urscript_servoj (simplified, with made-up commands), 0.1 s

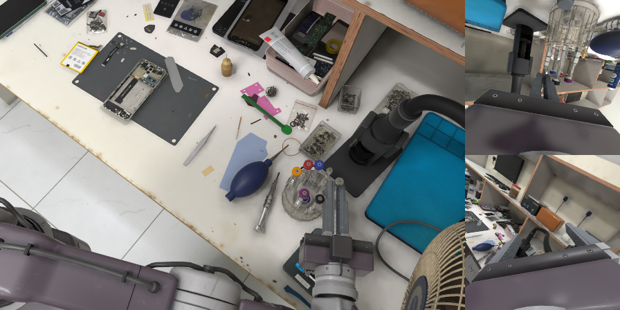R joints 34 21 118 90 86 -4, 483 -158 1292, 59 81 -6, 59 -38 71, 110. L joints -42 92 45 -80 89 135, 569 73 982, 58 81 -13, -81 59 3, 8. Torso joints 752. Camera 305 -35 1670, 18 34 -92, 88 -47 -1
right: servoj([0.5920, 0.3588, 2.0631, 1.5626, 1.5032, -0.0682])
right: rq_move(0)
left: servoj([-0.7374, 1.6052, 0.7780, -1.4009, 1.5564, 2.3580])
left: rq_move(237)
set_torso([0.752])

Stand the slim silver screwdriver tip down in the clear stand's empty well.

left: servoj([-0.7370, 1.6495, 0.7233, -1.4019, 1.5575, 2.3482])
left: rq_move(255)
